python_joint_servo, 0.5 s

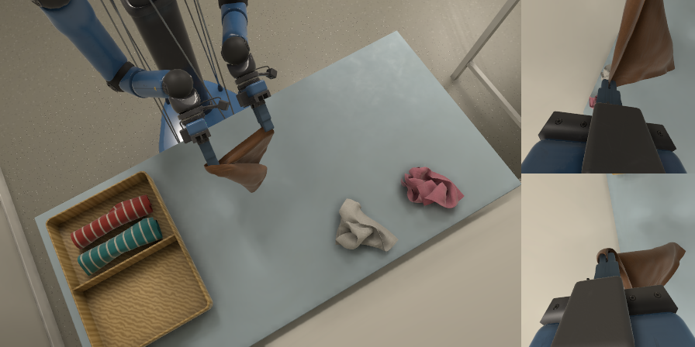R joints -29 0 130 -30 -77 116, 537 -82 322, 86 -7 -51, -51 5 -86, 2. L joints -24 -13 134 -19 -62 -55, 503 102 292, 88 -7 -46, -46 -25 -85, 2. Torso joints 759. Base. Camera 932 -107 1318, -29 12 -95, 49 87 -4
right.servo_j([-0.515, 0.003, 2.266, -0.522, -1.350, 2.032])
right.gripper.move(0.002)
left.servo_j([-0.413, -0.222, 2.344, -0.340, -1.081, -0.958])
left.gripper.move(0.002)
torso.move(0.759)
base.move(0.000, 0.000, 0.000)

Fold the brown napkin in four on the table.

right.servo_j([-0.466, -0.133, 2.329, -0.431, -1.229, 2.224])
left.servo_j([-0.424, -0.145, 2.341, -0.388, -1.213, -1.209])
left.gripper.move(0.000)
